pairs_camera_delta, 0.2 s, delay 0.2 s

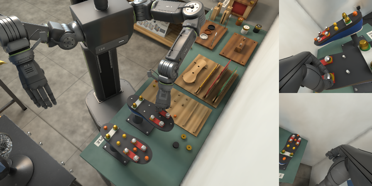R -293 -4 645, -1 55 83, 52 71 -46, 81, tips 13 -10 103, 18 89 104, 3 90 105, -11 90 102, -24 88 86. L 88 71 934, 0 53 85, 20 -83 52, 5, tips 12 -27 104, 13 -52 105, 5 -38 53, -8 -34 48, -18 -34 44. Base. Camera 1015, 2 -55 -83

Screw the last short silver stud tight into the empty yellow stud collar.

R: position x=+0 y=+0 z=+0 | L: position x=+0 y=+1 z=-1 rotation rx=-1.9 ry=+22.5 rz=+35.9 grip=-5 thumb thumb_x=+1 thumb_y=-13 thumb_z=-5 index index_x=+2 index_y=+14 index_z=-5 middle middle_x=+0 middle_y=+0 middle_z=+0 ring ring_x=-1 ring_y=-1 ring_z=-1 little little_x=+0 little_y=-1 little_z=-1
